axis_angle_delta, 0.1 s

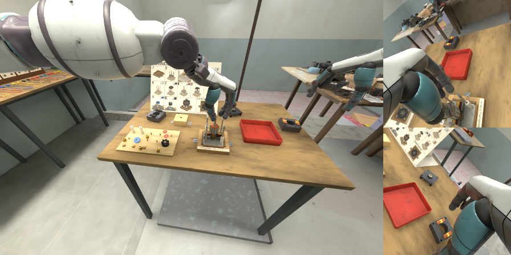R 725 -451 220, 0 1 -100, 87 49 1, 63, tips 21 1 153, 21 114 155, 9 55 93. L 656 -61 177, 3 -5 -100, -53 85 -6, 20, tips 21 -38 153, 33 -78 155, 9 -78 154. Base. Head 4 38. Camera 265 5 419, 79 6 -61, 7 -100 0

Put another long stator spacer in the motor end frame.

right position: 0.0 0.1 0.0; rotation: -0.95 0.32 0.00 0.1; gripper: 6.3; thumb: 0.0 0.0 0.0; index: 0.0 0.0 0.0; middle: 0.0 0.0 -0.1
left position: -0.4 5.1 -0.5; rotation: -0.01 0.09 1.00 11.5; gripper: 2.0; thumb: 0.0 0.0 0.0; index: 0.0 0.0 0.0; middle: 0.0 0.0 0.0
base: 0.0 0.0 0.0
